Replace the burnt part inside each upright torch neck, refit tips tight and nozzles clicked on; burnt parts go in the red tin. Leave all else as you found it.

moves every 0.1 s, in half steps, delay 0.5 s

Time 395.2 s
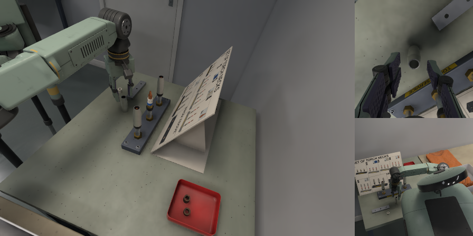C545 R461608384500600500584500555042e422557302

R500514500
hold
R500502500
R500500500500500500460
R500500500500500500460
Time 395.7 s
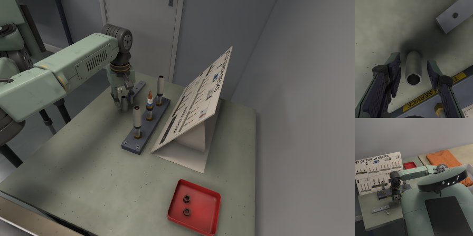C545 R461617384500600500584500555042e423561302

R500500500500500500460
hold
hold
hold
hold
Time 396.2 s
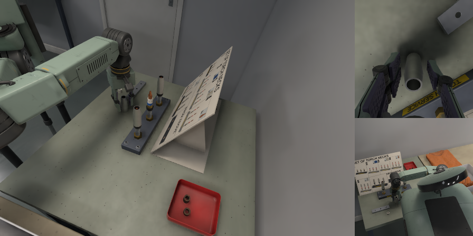C545 R460619384500600500584500555038e423562302

hold
hold
hold
R502482499
R505460497500502500500
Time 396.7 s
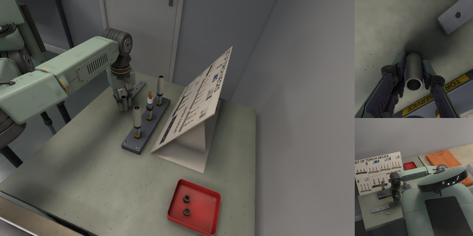C545 R460619384500600500584500555024e423562302

R515436492500506500500
R525420486500510500500
R537412482500516500500
R542408477500520500500e498462514
R547410476499514502500
